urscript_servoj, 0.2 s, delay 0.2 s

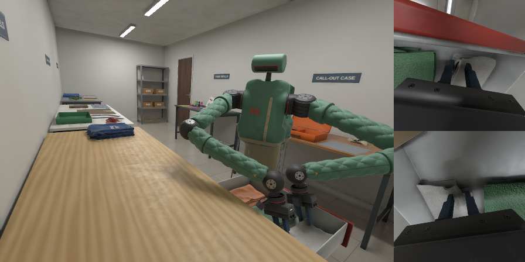R joints 74 10 -100 88 65 -56 -67, 741 243 707, 18 33 -93, -43 -82 -37, 27. L joints 67 59 -97 123 48 -89 43, 608 325 709, 17 33 -93, 44 82 37, 27. Torso joints 633. Base. Camera 1466 208 1264, -86 -45 -24, -48 88 6
servoj([1.2945, 0.1770, -1.7473, 1.5397, 1.1362, -0.9837, -1.1749]) # right
rq_move(193) # right
servoj([1.1712, 1.0226, -1.6964, 2.1436, 0.8366, -1.5605, 0.7490]) # left
rq_move(192) # left
set_torso([0.633])
set_base([0.000, 0.000, 0.0000])

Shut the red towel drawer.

servoj([1.3432, 0.1805, -1.7365, 1.5671, 1.2152, -1.0861, -1.1860]) # right
rq_move(160) # right
servoj([1.1891, 1.0463, -1.6488, 2.1795, 0.9366, -1.5466, 0.7272]) # left
rq_move(161) # left
set_base([0.000, 0.000, 0.0001])
